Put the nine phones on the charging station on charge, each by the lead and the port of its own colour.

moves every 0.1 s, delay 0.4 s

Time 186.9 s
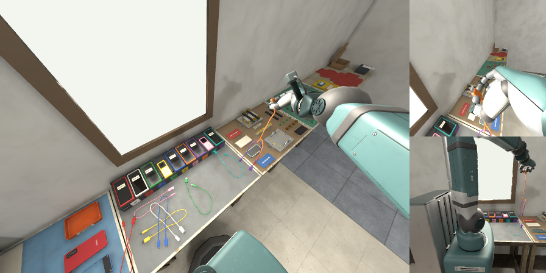C550 R560573351456571555577498564004t517534607i519561608m506545563e551532214 E552550

hold
hold
hold
hold
hold
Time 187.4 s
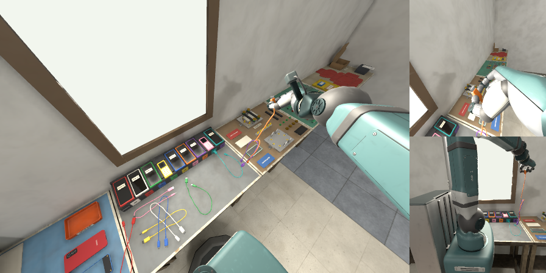C550 R560573351456571555577498564004t519534607i518561607m506545563e551532214 E552550

hold
B494500500
B483500499
B469500499
B457500498
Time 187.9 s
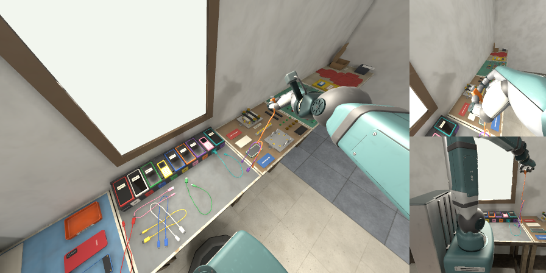C550 R560573351456571555577498564004t519534607i518561607m506545563e551532214 E552550

Rt501517490i503484490 B448500498
Rt501513493i503488493m500500499 B441500497
Rt500508496i501492495 B436500497
B434500497
B435500497
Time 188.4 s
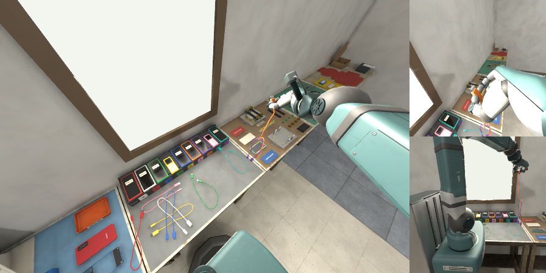C550 R560573351456571555577498564004t519534607i519561607m506545563e551532214 E552550

Rm500500501 B440500497
B448500497
B458500498
B469500499
B483500500
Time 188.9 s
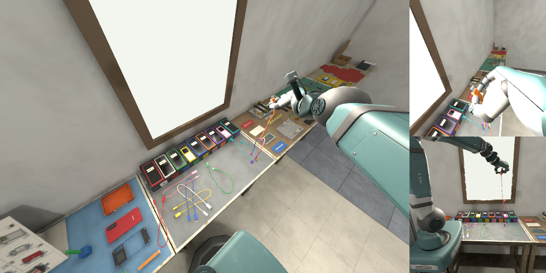C550 R560573351456571556577498564004t518534607i518561607m506545562e554532216 E552550

hold
hold
hold
hold
hold
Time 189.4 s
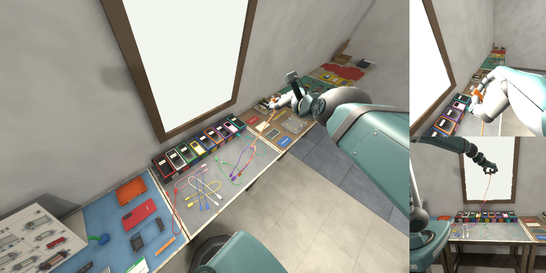C550 R561573351456571556577498564004t518534607i518561607m506545563e552532214 E552550

hold
hold
hold
hold
R498509506500499500500
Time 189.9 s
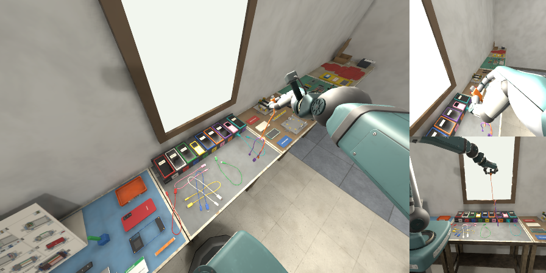C550 R560573351456571555577498564004t518534607i518561607m506545563e551532214 E552550

R495518513
R493523517500498500500
R493522516500498500500
R494522515
R494522515500499500500
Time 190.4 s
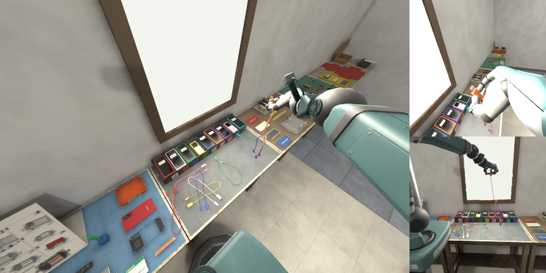C550 R559578354455571555576498565004t518534607i518561607m506545563e551531217 E552550

R495523515500499500500
R496523514500499500500
R500522511
R503521510
R506520508500501500500
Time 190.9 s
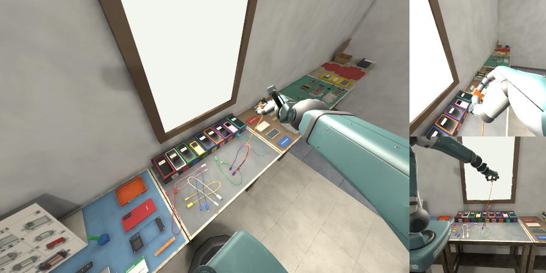C550 R556588362454571553575499567004t518534607i518561607m506545563e553532227 E552550

R508520508
R511521509501502500500
R515521512501503500500
R520520514500503500500
R523519516500504500500
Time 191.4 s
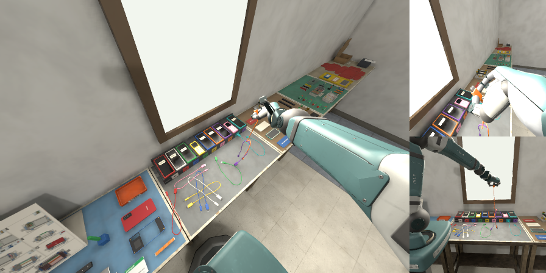C550 R558600367454571554575498566004t518534607i518561607m506545563e553533236 E552550

R525519517500504500500
R525519517500504500500
R525518517500504500500
R525519516500504500500
R525520516500504500500
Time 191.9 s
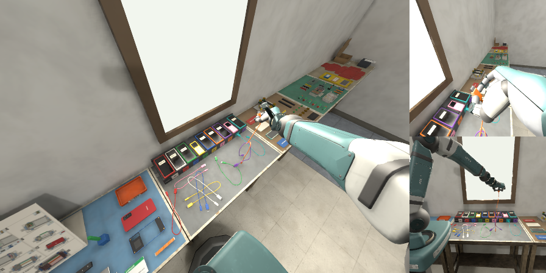C550 R567610375457571556579498562004t518534607i518561607m506545563e556537247 E552550

R524521516500503500500
R524521516501503500500
R524521515501503500500
R523522514500503500500
R523522514500503500500t499508496
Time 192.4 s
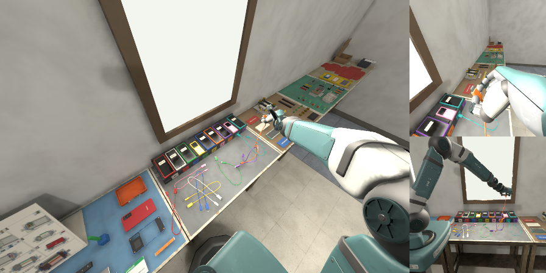C550 R581622384461571559583499556004t518534607i518561607m506545563e561543259 E552550

R523523514500503500500
R523523514501503500500
R523523514501503500500
R521521513
R514514508500502500500
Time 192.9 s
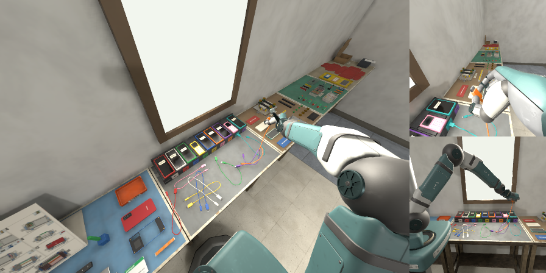C550 R591632392464571561585499552004t517534606i518561607m506545563e567551270 E552550

R506505503500501500500
hold
hold
R501500499
hold
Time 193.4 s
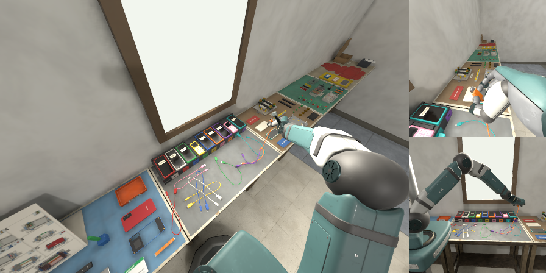C550 R599641397466571562587499549004t516534606i518561607m506545563e571559277 E552550

hold
hold
hold
R500500500
hold
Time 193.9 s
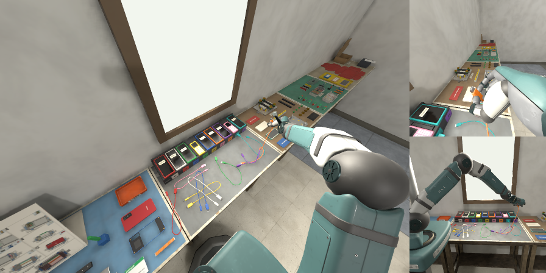C550 R600640397466571562587498549004t516534606i518561607m506545563e571559277 E552550

R502504497498499499500
R507516488494498496500
R512528478490496494500
R513533474487494492500
R511534473487493492500
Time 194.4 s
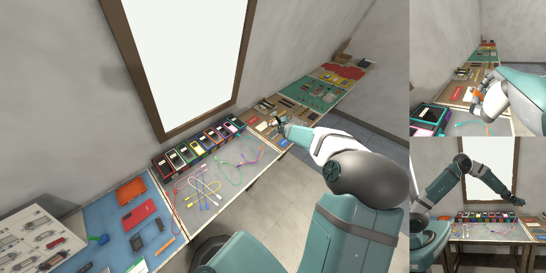C550 R600642396467572561587498550004t516534606i518561607m506545563e571559277 E552550

R506533473487491491500t502509496i502491495
R501532473487489491500t502508496
R495529475488488491500
R491527476490487491500
R488525477491487491500i501492495
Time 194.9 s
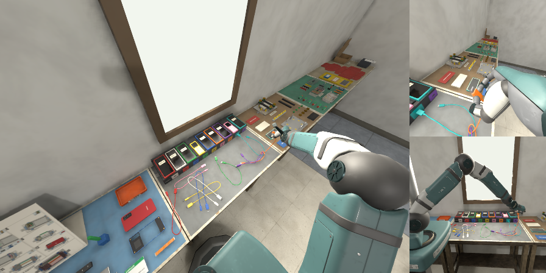C550 R605658383472586542581498559004t516534606i518561607m506545563e574560277 E552550

R487524478491486492500
R486524480491486491500
R486524482493485491500
R485522484494485491500
R484521485494485491500
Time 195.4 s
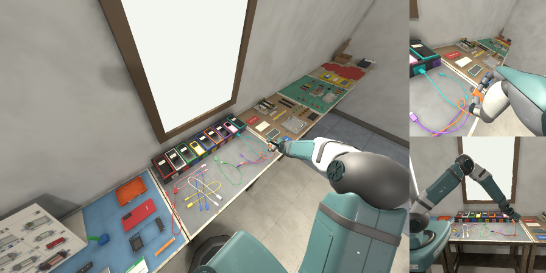C550 R601672370480596519565499576004t517534606i519561607m506545563e574560278 E552550

R483520487495484491500
R481520489496484491500
R480520489496484491500
R480520490497484491500
R479519491498484491500
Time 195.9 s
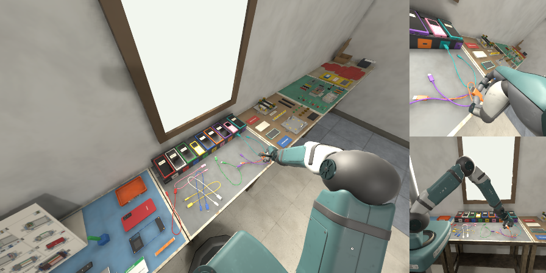C550 R592685360494600503538499592004t517534606i519561607m506545563e572562280 E552550

R479519491499484491500
R479520491499484491500
R479519492500485491500
R481519492501486492500
R484517494501488493500
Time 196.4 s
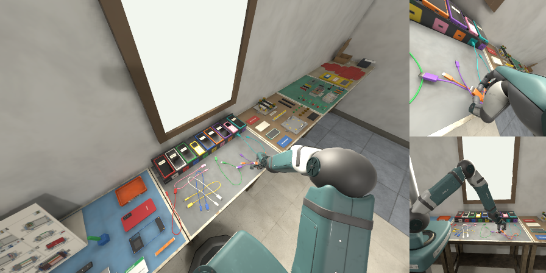C550 R584695355509600499513500599004t517534606i519561607m506545563e568566284 E552550

R488514496501491495500
R492511498501494496500
R495510499500495497500i500492497
R495509500500496498500
hold
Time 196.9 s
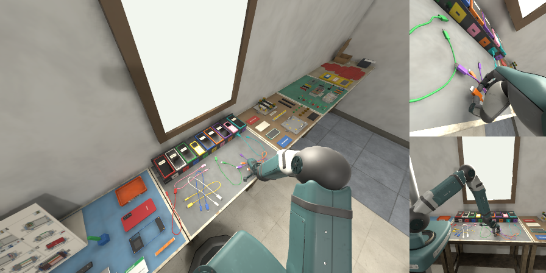C550 R575704352523597504488498599004t517534606i519561607m506545563e565571288 E552550

hold
R500500499500500500500
hold
Ri501493496
Rt501504498i501497498m500499503
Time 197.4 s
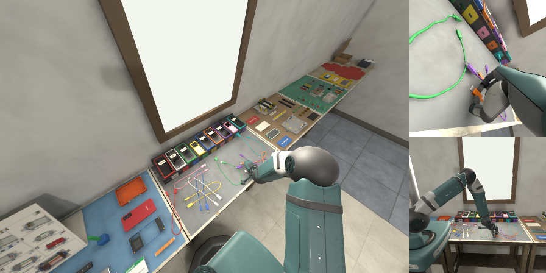C550 R574707352526597506484499599004t517534606i518561608m506545563e564573290 E552550

Rt500496500i500503499m500498507
Rt500493500i499506500m500501508
Rt500491502i499507501m500499508
Rt500494500m500500505
Rt500498500i500501500m500500502
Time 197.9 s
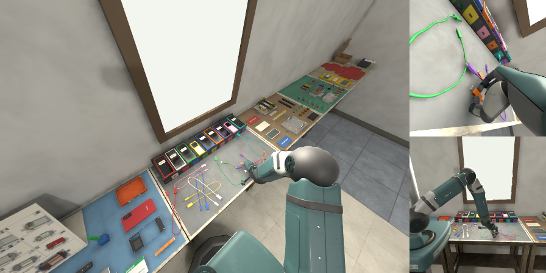C550 R574707352526597506484499599004t518534606i518562607m506544566e564573290 E552550

Rm500500501
R500498500
R501492500
R501485500
R502480502500502501500
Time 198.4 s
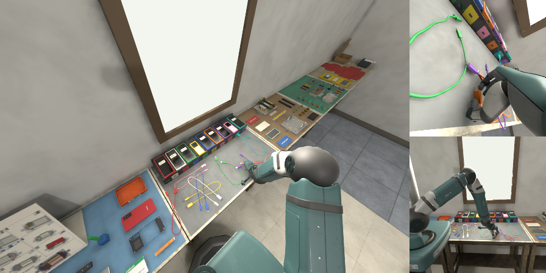C550 R574707352526597506484499599015t518526607i517568608m506544573e564573290 E552550

R503477505500504503500
R502475511499507505500
R498482517499507507500
R490504521499503505500
R485521519
